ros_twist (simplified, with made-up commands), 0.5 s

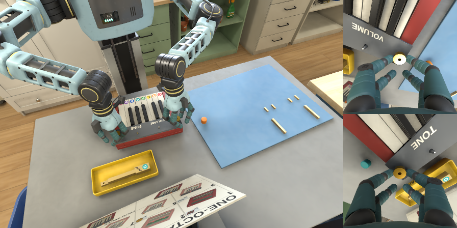R 513 -201 67, 6 -9 -99, 80 60 0, 23, tips 18 -19 131, 19 20 131, -19 14 131, -19 -14 131. L 559 35 69, 16 4 -99, -27 96 0, 22, tips 18 18 131, 19 -20 131, -19 -15 131, -19 14 130. Base. Camera 922 -153 630, -57 24 -79, 45 89 -5

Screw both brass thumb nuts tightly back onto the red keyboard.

right_twist: {linear: {x: -0.036, y: -0.003, z: -0.001}, angular: {x: 0.00, y: 0.00, z: -2.14}}
right_gripper: {position: 0.005}
right_thumb: {thumb_x: 0.000, thumb_y: 0.018, thumb_z: -0.009}
right_index: {index_x: 0.000, index_y: -0.027, index_z: -0.014}
right_middle: {middle_x: 0.000, middle_y: -0.023, middle_z: -0.013}
right_ring: {ring_x: 0.000, ring_y: 0.025, ring_z: -0.013}
left_twist: {linear: {x: -0.011, y: -0.034, z: 0.000}, angular: {x: 0.01, y: 0.01, z: -2.13}}
left_gripper: {position: 0.004}
left_thumb: {thumb_x: 0.000, thumb_y: -0.019, thumb_z: -0.010}
left_index: {index_x: 0.000, index_y: 0.029, index_z: -0.017}
left_middle: {middle_x: 0.000, middle_y: 0.028, middle_z: -0.014}
left_ring: {ring_x: 0.000, ring_y: -0.027, ring_z: -0.014}
cmd_vel: {linear: {x: 0.000, y: 0.000}, angular: {z: 0.000}}
